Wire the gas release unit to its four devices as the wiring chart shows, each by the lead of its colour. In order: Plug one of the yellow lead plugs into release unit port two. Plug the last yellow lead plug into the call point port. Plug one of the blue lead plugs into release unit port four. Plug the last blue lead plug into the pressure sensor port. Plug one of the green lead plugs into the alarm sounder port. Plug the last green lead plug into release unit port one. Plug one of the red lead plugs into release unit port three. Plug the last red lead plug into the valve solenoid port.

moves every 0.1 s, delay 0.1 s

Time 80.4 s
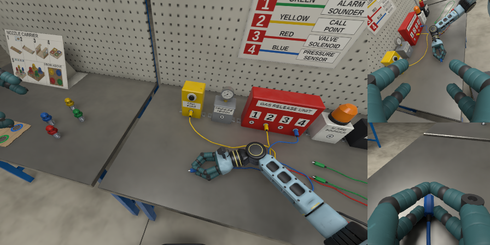C549 R513641318407536494494500600000t519497630i519507631m481512631r481488631e596609252 L424545302587546518500536407050t519533631i519467631m481467631r481533631e382584250 E500548

R505466504499516496500
R507468508498520494500
R508474513497522492500
R510482516495523490500
R511487518495523490500
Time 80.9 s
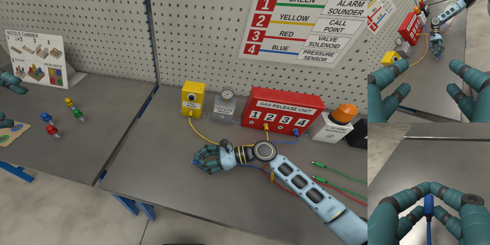C549 R516631322413546516520503598000t519497630i519507631m481512631r481488631e604604248 L424545302587546518500536407050t519533631i519467631m481467631r481533631e382584250 E500548

R512489519495523490500
R512490520495523489500
R512491520495524489500
R512492520495524490500
R512492520497525491500
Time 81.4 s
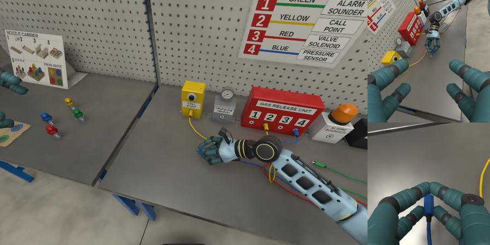C549 R520628330427559535547505588000t519497630i519507631m481512631r481488631e607601249 L424545302587546518500536407050t519533631i519467631m481467631r481533631e382584250 E500548

R513493520498526492500
R513495520499526493500
R514496520500527494500
R514497520501527496500
R514498519503527497500
